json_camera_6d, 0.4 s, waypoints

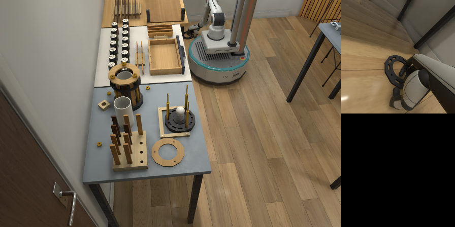R 269 -963 3322, -3 62 79, -84 -44 31, 27, tips 23 33 155, 23 100 156, 9 62 106, -14 57 94, -31 55 85. Base. Camera 1950, 0 -64 -77
{"arm": {"position": [0.269, -0.963, 3.322], "rotation": [-0.537, 0.654, -0.533, -0.843, -0.437, 0.313], "gripper": 0.027, "thumb": [0.023, 0.033, 0.155], "index": [0.023, 0.100, 0.156], "middle": [0.009, 0.062, 0.106], "ring": [-0.014, 0.057, 0.094], "little": [-0.031, 0.055, 0.085]}, "base": [0.000, 0.000, 0.000]}

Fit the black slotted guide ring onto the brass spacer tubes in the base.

{"arm": {"position": [0.269, -0.961, 3.326], "rotation": [-0.538, 0.655, -0.531, -0.843, -0.438, 0.313], "gripper": 0.022, "thumb": [0.025, 0.039, 0.154], "index": [0.024, 0.095, 0.156], "middle": [0.009, 0.061, 0.106], "ring": [-0.014, 0.057, 0.094], "little": [-0.030, 0.055, 0.085]}, "base": [0.000, 0.000, 0.000]}
